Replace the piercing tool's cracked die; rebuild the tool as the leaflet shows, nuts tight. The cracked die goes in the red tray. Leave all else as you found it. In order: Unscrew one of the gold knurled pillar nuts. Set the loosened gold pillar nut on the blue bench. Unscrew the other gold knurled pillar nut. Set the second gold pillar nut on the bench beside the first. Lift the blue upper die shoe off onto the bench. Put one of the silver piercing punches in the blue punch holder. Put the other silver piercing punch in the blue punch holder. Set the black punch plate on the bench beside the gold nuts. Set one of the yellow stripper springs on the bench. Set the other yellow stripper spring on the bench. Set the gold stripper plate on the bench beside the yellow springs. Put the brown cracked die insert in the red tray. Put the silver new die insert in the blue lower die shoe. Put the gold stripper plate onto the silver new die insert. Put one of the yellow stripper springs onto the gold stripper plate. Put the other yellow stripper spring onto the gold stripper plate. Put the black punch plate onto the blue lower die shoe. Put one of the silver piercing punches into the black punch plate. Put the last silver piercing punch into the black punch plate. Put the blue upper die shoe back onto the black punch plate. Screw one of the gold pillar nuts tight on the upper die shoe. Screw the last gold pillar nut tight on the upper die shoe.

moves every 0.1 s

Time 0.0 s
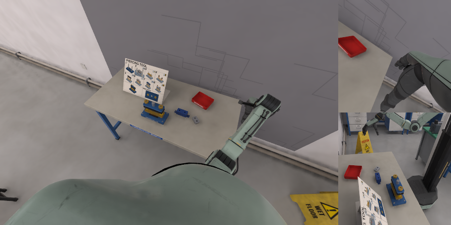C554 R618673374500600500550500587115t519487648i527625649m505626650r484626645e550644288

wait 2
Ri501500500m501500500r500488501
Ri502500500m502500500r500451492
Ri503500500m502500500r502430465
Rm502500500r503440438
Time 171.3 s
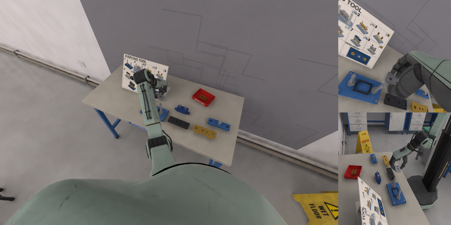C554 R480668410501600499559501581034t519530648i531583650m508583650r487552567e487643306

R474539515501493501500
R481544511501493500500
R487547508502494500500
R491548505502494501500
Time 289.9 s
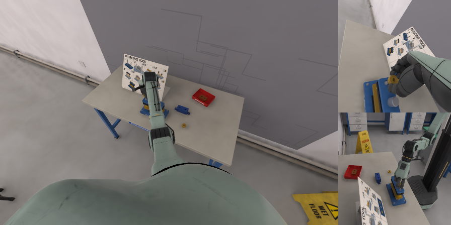C554 R457681422500600499461501592024t519534649i531577650m507578650r487551567e490637314

R500508500501499500500
R501503500
hold
hold
hold
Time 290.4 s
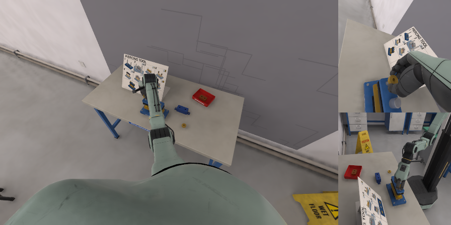C554 R456683423500600500460500592024t519534649i531577650m507578650r487551567e490637313

R500503500501500500500
R499506500
R499507500501500500500t502518495m500490496r500501500
R500506500
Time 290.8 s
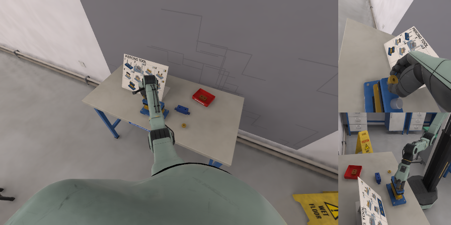C554 R456686423500600501460499592024t519534649i531577650m507578650r487551567e490638313

R500506500
R500504500500501500500
R500501500500509500500
R500501500500518500500
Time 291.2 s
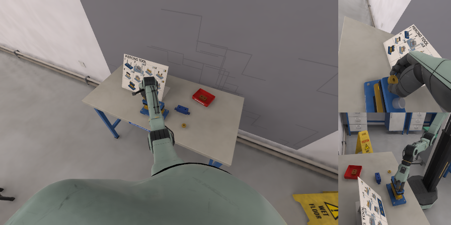C554 R456687423500600501465499594024t519533649i531576650m508577650r487551567e489638312

R500501500500525499500
R500501500500528499500
R500501500500528500500
R500500500500525500500
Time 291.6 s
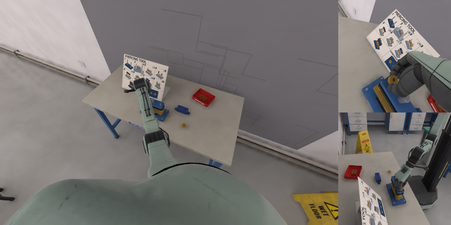C554 R456687423500600501505499600024t519533649i531576650m508578650r487551567e484639310

R500501500500518499500
R500500500500508499500
R500500500500502499500
hold
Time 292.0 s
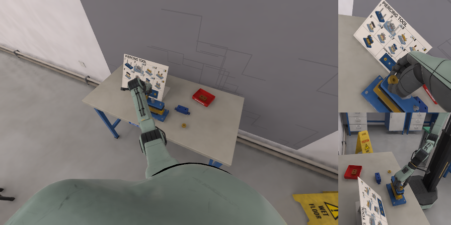C554 R456688423501600501521499598024t519533649i531576650m508578650r487551567e481637311

hold
R499501505t502511498i499495499m500494498
R498501510t500501500i500499500m500499500
R497500514500500501500t500501500i500502500m500501500
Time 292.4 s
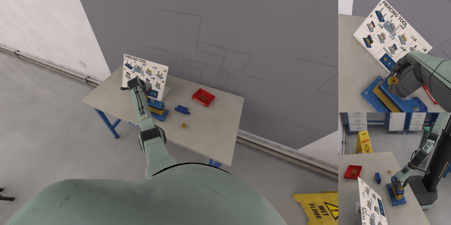C554 R455688425501600500521499598026t517529649i530574649m508576649r487551567e480636313

R496501517t501503499m500503500
R497502517500500501500t502507499i500503500m500503500
R498500517t502510498i500503500m500503500
R501500518t500511498i500505500m500505500
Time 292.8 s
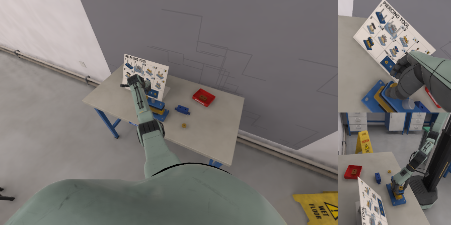C554 R454688430500600499521501598040t521519650i531578649m508579649r487551567e479629319

R504500519t498509498i500509500m500508500r500498505
R511500516t496503498i500511500m500510500r500499506
R517500511t496494499i500512500m500511500r500499506
R519499503t494490499i500509500m500509500r500499507
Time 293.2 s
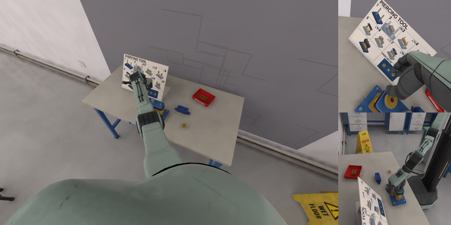C554 R457688437500600500522500598044t523526648i531590650m508590649r487550573e480621324

R519500495t494488500
R515502487t493487500r500499505
R509502482t494484501
R498502481t497483501
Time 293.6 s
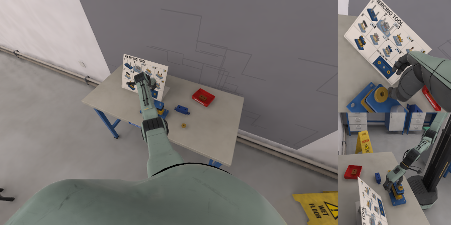C554 R463687433500600501522499598055t515521647i531595649m508595649r487549579e483629319

R489502484t501486501
R483501491t503493501
R481501498t504498501
R485500507t504504501
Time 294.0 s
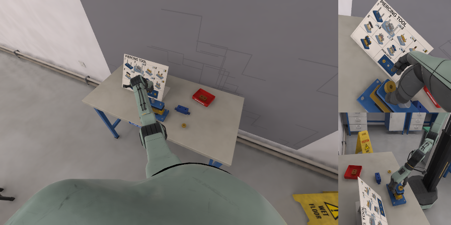C554 R457688429500600500521500598069t516507648i531595649m508595649r487549580e481632316

R490500512t503508500
R496499515t502510500
R503499516t501512500
R511499514t499513500
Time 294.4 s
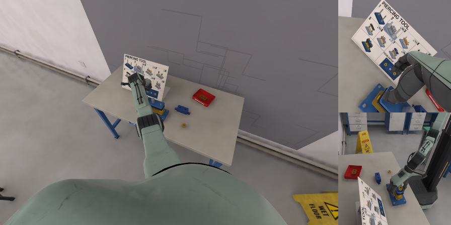C554 R454688434500600500521500598068t522508649i531595649m508595649r487549580e479623323

R519499509t496513499
R522500500t493509499
R523501492t489506499
R515502484t489497500
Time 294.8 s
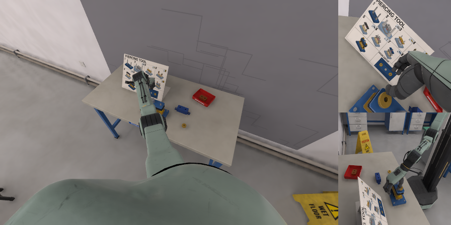C554 R461687436500600501522499598048t522528647i531595649m508595649r487549580e482625322

R505503481t492492501
R494502483t496490501
R487502487t500489501
R481502494t504490501
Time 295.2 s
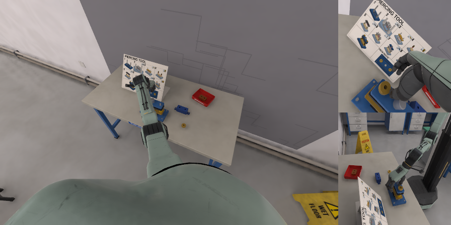C554 R460688430500600501521499598055t509521647i531595649m508595649r487549580e483632316

R478501500t509491501
R481500508t513497501
R488500515t514504501
R498499518t510509501
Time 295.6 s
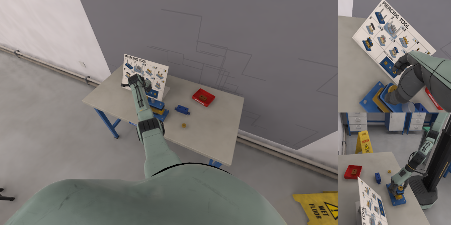C554 R454688432500600500521500598069t520507648i531595649m508595649r487549580e479626321

R508499516t505510501
R516500509t501508500
R519499503t498506500
R521500495t493505500
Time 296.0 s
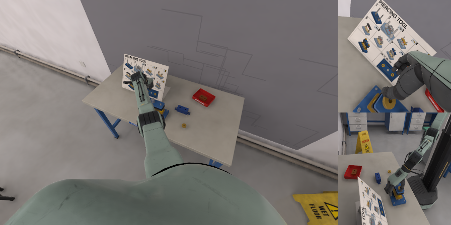C554 R458688437500600500522500598057t532519649i531595649m508595649r487549580e480622324

R519501488t490500500
R512502483t488493500
R503504479t486487500
R491504481t488481501
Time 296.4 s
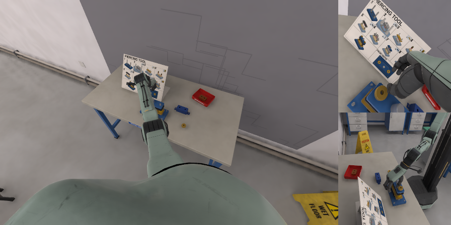C554 R462687432500600501522499598045t519531647i531595649m508595649r487549580e483631317

R482503487t494480501
R478503496t501483501
R478502504t507490501
R485500511t510498501
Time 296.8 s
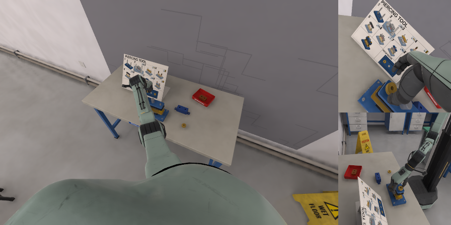C554 R455688430500600500521500598070t511506648i531595649m508595649r487549580e480630318

R494500516t509504501
R505500516t506508501
R513499513t503510501
R518499507t499513501
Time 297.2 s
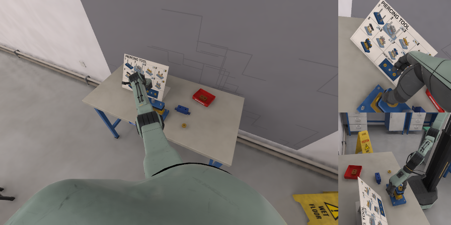C554 R455688436500600500521500598071t524505649i531595649m508595649r487549580e479621324

R522500500t494513500
R522501492t491511500
R520502487t484510499
R515502484t479506500
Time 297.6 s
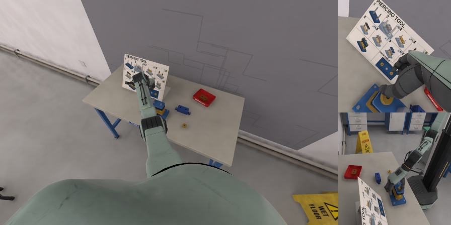C554 R461688434499600501523499597056t542520648i531595649m508595649r487549580e483627320

R509503482t471502500
R502503485t467496500
R497503488t464491500
R500503491t464486499
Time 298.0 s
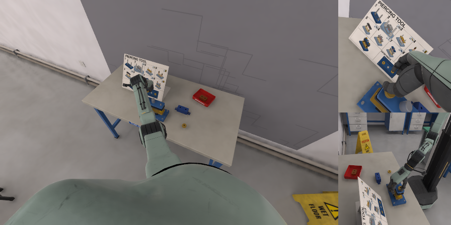C554 R457688430499600502523499597045t534531647i531595649m508595649r487549580e482631316

R506503493t467482498
R510503494t467482497
R511503496t468490496
Rt485501497
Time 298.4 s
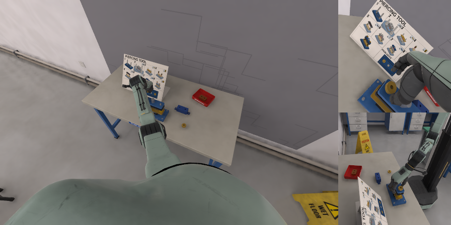C554 R457688429500600501522499597065t500511645i531595649m508595649r487549580e481632317

R499502500t511503502
R494501501t521506504
R493499502500499500500t520505503
R495498503t515507502
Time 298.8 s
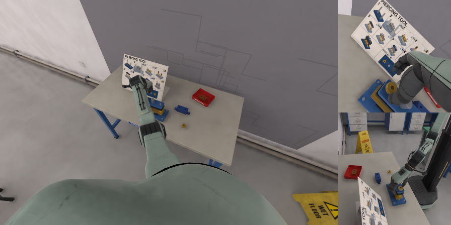C554 R456688429500600500521500598067t511509648i531595649m508595649r487549580e481631317

R495499505t513510501
R495499506t509511501
R495500507t506512500
R499500511t502511500
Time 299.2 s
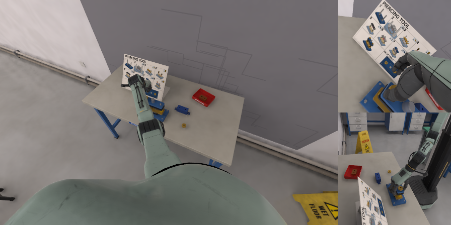C554 R454688431500600500521500598061t524515649i531595649m508595649r487549580e479628319

R503499515t499509499
R509499514t497505499
R515500510t495503500
R519500502t494500500
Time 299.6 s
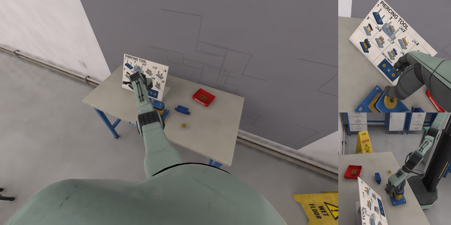C554 R456688436500600500521500598053t526523648i531595649m508595649r487549580e480621324

R520501494t492497500
R515502487t492493500
R509502482t492489501
R498503481t494486501
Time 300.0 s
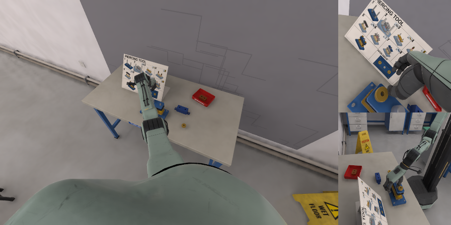C554 R462688433500600501521499598049t518527648i531595649m508595649r487549580e483630319

R488503484t498485501
R481502491t502487501
R478501498t507491501
R481500507t509497501
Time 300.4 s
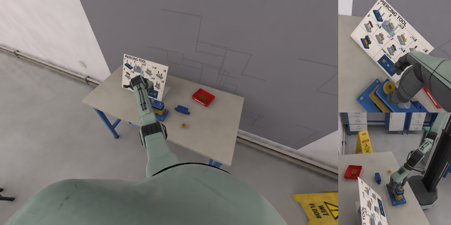C554 R458688429500600500520500598066t510510648i531595649m508595649r487549580e481632317

R487500514t510503500
R497499517t507507500
R506500516t504509500
R514500511t501509500
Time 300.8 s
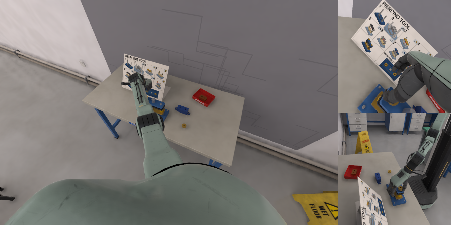C554 R454689435500600500521500598068t523508649i531595649m508595649r487549580e479622323

R520500505t497511500
R522501496t492509500
R521502489t490505500
R515502483t487496500
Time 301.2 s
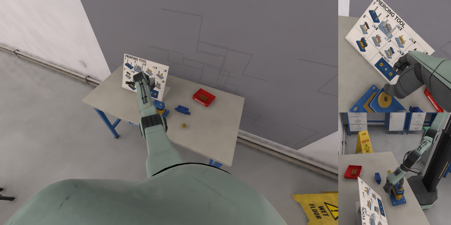C554 R461688435499600501522499598047t528529648i531595649m508595649r487549580e483626321

R505503479t486490500
R491503481t489485501
R482503487t494484501
R478502496t501486501
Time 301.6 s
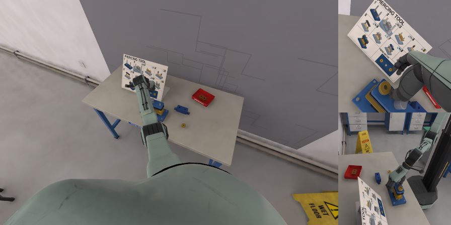C554 R460688430500600501521499598057t508519647i531595649m508595649r487549580e482632317

R478502504t507491501
R484501511t511499501
R492500516t512506501
R498499520t511511501
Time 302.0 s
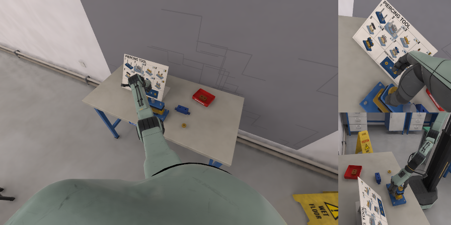C554 R453689433500600500521500598072t517504648i531595649m508595649r487549580e479625322

R503499521t506513501
R511500515t502511500
R521500507t499505500
R524500498t497501500
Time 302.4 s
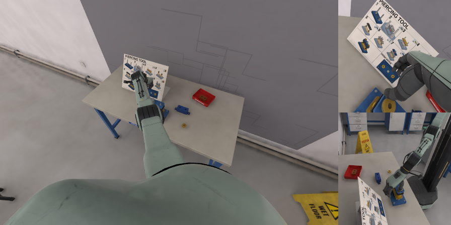C554 R456689439500600500521500598059t523517649i531595649m508595649r487549580e480616327

R523500491
R518501484
R510501479t499499500
R504500482
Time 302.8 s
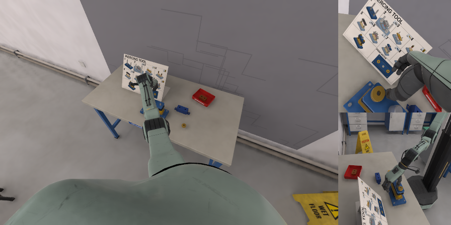C554 R465689433500600501521499598059t520517649i531595649m508595649r487549580e485630319

R500500490500498500500
R497500496499494500500
R495501497499492500500
R494500496500491500500
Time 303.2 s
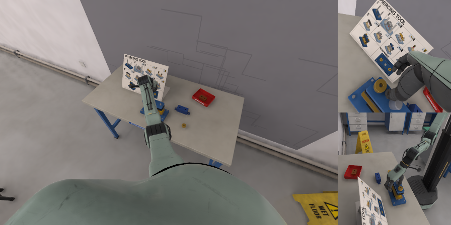C554 R464689430500600500513500599059t520517649i531595649m508595649r487549580e486634316

R494500494500490500500
R495499494500489500500
R495500495500490500500
R494500495500490500500
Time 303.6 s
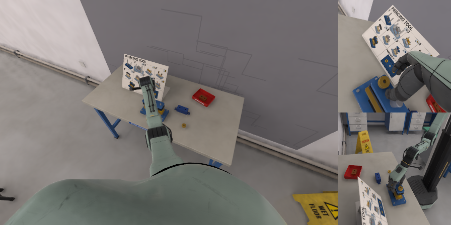C554 R462689428500600501499499600059t520517649i531595649m508595649r487549580e487636314

R494500495500490500500
R494500495500490501500
R494500494499489501500
R494500494499489500500
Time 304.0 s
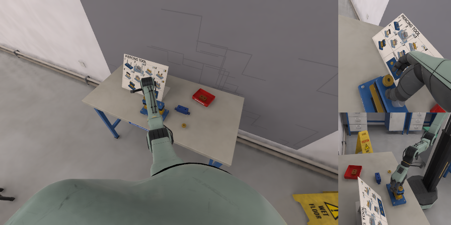C554 R459689426500600500481500598059t520517649i531595649m508595649r487549580e489637313

R495500495500490500500
R495500496500491500500
R495499496500492501500
R497499497500493501500
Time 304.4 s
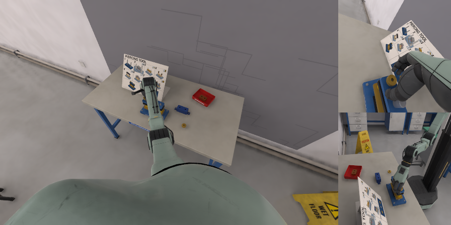C554 R457689424500600500469500595059t520517649i531595649m508595649r487549580e489638313

R498500498500495500500
R499500499
hold
R500500499
hold
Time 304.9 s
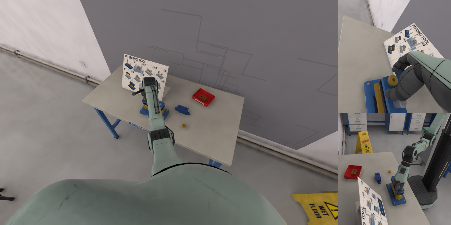C554 R456689423500600500463500593059t520517649i531595649m508595649r487549580e490638312

hold
Rt500504500i500497500m500497500
Rt500505500i500496500m500496500
Ri500496500m500496500
R500500500t500504500i500496500m500496500
Rt500504500i500496500m500496500
